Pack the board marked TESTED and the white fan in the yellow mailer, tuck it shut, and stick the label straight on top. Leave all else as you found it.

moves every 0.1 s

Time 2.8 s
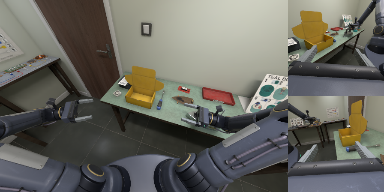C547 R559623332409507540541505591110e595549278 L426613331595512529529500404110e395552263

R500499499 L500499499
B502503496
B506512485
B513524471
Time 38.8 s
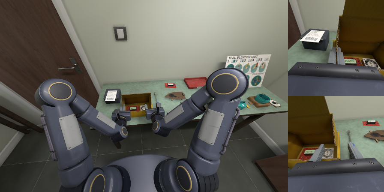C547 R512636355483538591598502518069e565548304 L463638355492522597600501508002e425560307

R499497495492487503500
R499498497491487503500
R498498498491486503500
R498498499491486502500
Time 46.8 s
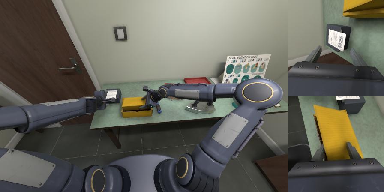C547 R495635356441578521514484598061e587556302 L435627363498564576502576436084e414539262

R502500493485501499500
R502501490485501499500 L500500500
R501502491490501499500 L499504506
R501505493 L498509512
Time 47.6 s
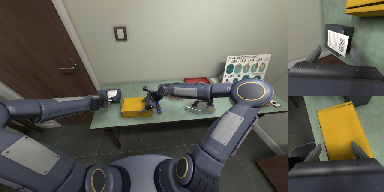C547 R495640353442581510514498599087e587559305 L434634372497564577503577436084e411544272

R501509498 L499512514
R502502498498501500500 L500511513
R509488499498503501500 L500506508
R519472500498506502500e514492477
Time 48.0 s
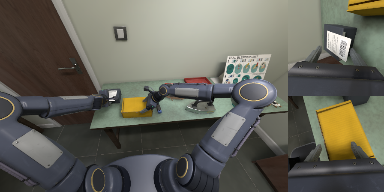C548 R498637352441580511517499599087e588559304 L433638376497564577503577436084e409547279

R527467502500508504500 L501498498
R531476503500510505500
R532484504501510505500
R531487504501510504500
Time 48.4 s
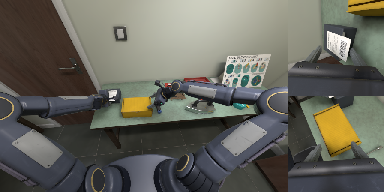C547 R511628354438576520531500595087e595554290 L434637376497564577503577436084e409547279

R530490503501510504500
R527492502501509504500
R517496501501505502500
hold
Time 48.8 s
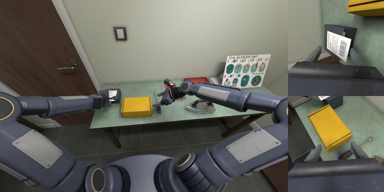C547 R520625356438573527540500591087e598552280 L433637376497564577503577436084e409547279

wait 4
R500499499
hold
hold
R500499499500500500460 L500499499500500500460
R500499499500500500460 L500499499500500500460
R500499499500500500460 L499499499500500500460
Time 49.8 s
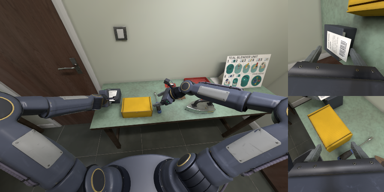C547 R520625356438573527540500592087e598552280 L434637376497564577503577436084e409547279

hold
R500499499500500500460 L500500499500500500460
R500500499500500500463 L499498503501500500460
L500500503501500500460
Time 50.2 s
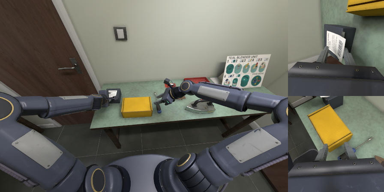C547 R520625356438573527540500592047e598552281 L433637376497564576503576436036e409547279

L500499500500500500464
hold
hold
hold
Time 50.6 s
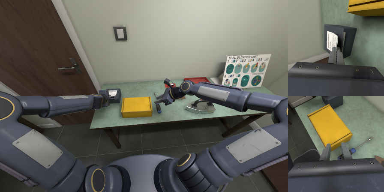C547 R520625355438573527540500592030e598552280 L433637376497564576503576436000e409547279

hold
L500493497
L500482495
L500472493
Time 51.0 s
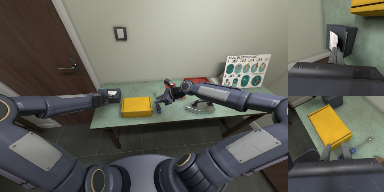C547 R520625355438573527540500592030e598552280 L433633375497564576503576436000e411545276

R500499499 L500469492
L502470492
L504473491500501500500
L515476492500505501500
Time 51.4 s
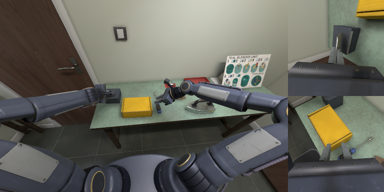C547 R520625355438573527540500592030e598552280 L435620372498564576502577436000e415540266

L533480493499510501500
L547486495498515501500
L552490495498518501500
L551493494498519501500
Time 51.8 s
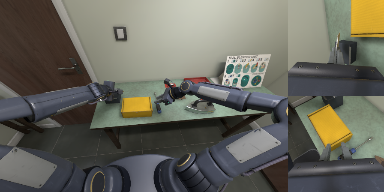C547 R520625356438573527540500592030e598552280 L454615370514566573486575435000e416539264

L545496493498519500500
L540499491498519500500
L535501489498520500500
L530502489498520501500
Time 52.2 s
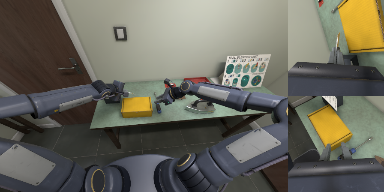C547 R520625356438573527540500592030e598552280 L471615366533569565468573439000e412542268

L524502490498519501500
L520502490499519500500
L516502491500520499500
L513502493500520499500e469529520
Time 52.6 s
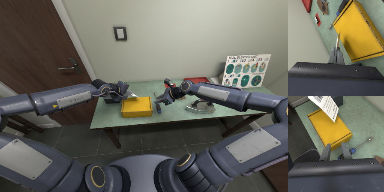C547 R520625355438573527540500592030e598552280 L479616363550570552452572450000e403549274

L510501494500519499500e467536523
L508500495501519499500
L506501496501519499500
L506501497501520498500
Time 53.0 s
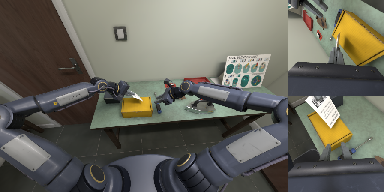C547 R520625355438573527540500592030e598552280 L482616361563568536441573466000e391564284

L504500497501519498500e481545525
L503500497501519498500
L503500498501519498500
L503500498501519498500
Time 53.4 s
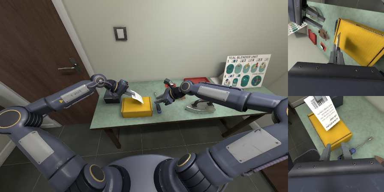C547 R520625355438573527540500592030e598552280 L484616360573566518436575485000e386581293

L503500498500519498500e502536525
L502500498500515498500
L501500499500508499500
hold
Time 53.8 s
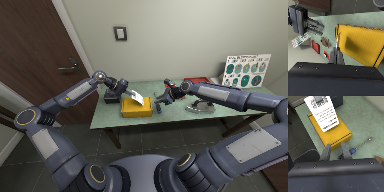C547 R520625355438573527540500592030e598552280 L484617360576564505436577496000e386591301

hold
hold
L501508500
R498500500 L503517500
R486503506501497501500 L501521500
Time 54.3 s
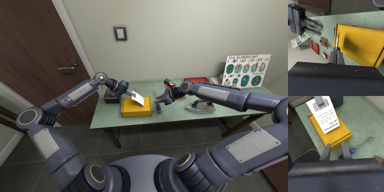C547 R519625355438573527540500592030e598552281 L485620360576564505436577496000e386593302

R473506511501493502500e502518535 L496518500
R462511514501491502500e498522545 L492518500
R458515512501492502500e490521546 L489518499
R458520506501495501500 L489518498
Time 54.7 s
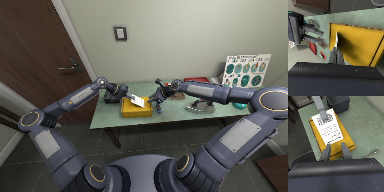C547 R505630361433571521530500595030e597560297 L482628360576564505436577496000e384598300

R464524501500498501500 L490519498
R477524499 L493519498
R489521499 L494519498
R497512498 L497511498
